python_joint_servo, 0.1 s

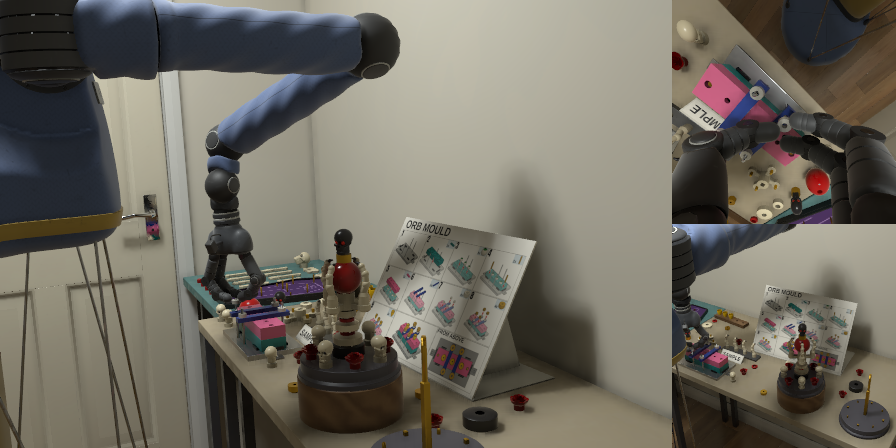R joints 90 -1 -118 124 -69 -17 81, 426 111 99, 5 -2 -100, -65 76 -5, 4, tips 0 -16 159, 15 15 160, -15 6 159. Torso joints 840. Base. Camera 53 -1442 505, 37 92 -15, 92 -38 -5
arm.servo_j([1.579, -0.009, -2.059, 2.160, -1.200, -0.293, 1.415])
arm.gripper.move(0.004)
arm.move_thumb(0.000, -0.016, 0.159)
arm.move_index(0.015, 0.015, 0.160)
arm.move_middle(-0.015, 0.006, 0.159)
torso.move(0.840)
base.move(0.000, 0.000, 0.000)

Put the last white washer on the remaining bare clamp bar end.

arm.servo_j([1.575, -0.011, -2.061, 2.158, -1.199, -0.296, 1.415])
arm.gripper.move(0.000)
arm.move_thumb(0.000, -0.013, 0.157)
arm.move_index(0.015, 0.010, 0.157)
